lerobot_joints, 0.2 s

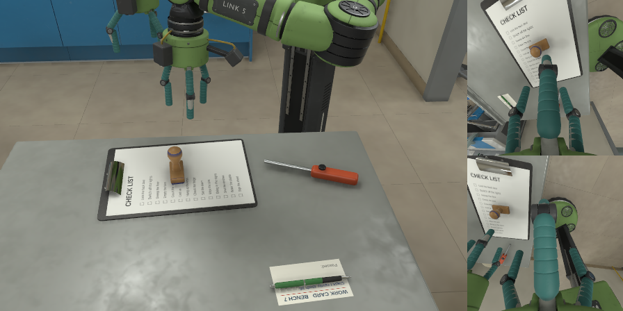R joints 104 26 -88 97 -76 97 -108, 457 -65 225, 0 0 -100, 0 -100 0, 102. L joints 88 29 -77 99 84 -102 33, 490 98 170, 10 3 -99, -58 -81 -9, 66. Torso joints 706. Camera 964 651 635, -57 -52 -64, -67 74 0
{"right_j1.pos": 104.3, "right_j2.pos": 25.7, "right_j3.pos": -87.7, "right_j4.pos": 96.5, "right_j5.pos": -76.1, "right_j6.pos": 96.8, "right_j7.pos": -108.1, "right_grip.pos": 100, "left_j1.pos": 88.2, "left_j2.pos": 29.2, "left_j3.pos": -77.2, "left_j4.pos": 99.2, "left_j5.pos": 84.1, "left_j6.pos": -101.8, "left_j7.pos": 33.2, "left_grip.pos": 65, "t1.pos": 706.4}

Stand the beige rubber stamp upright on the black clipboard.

{"done": true}
